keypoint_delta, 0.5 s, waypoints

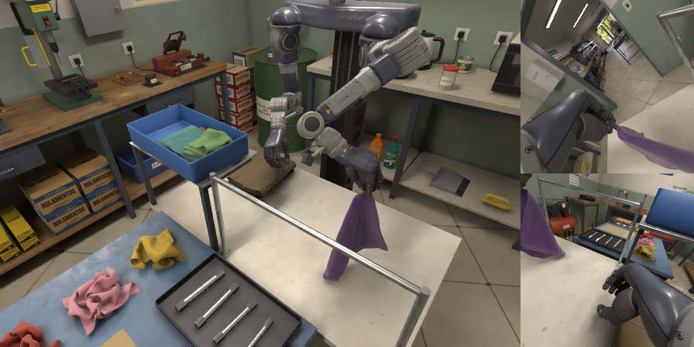R 62 668 986, 29 89 -35, -57 -13 -81, 29, tips 15 25 124, 21 69 125, 3 69 125, -12 69 121, -28 71 109. L 267 537 647, 35 94 -5, -78 32 53, 0, tips 9 -39 125, 22 -50 126, 1 -53 127, -12 -47 121, -27 -49 109. Base. Camera 845, -3 58 81, 100 5 0

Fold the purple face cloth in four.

R500500500497500496502501504t500500500i500500500m500500500r500500500l500500500 L487507541490502501491504501t511457476i496524487m504513492r500500500 B500500500
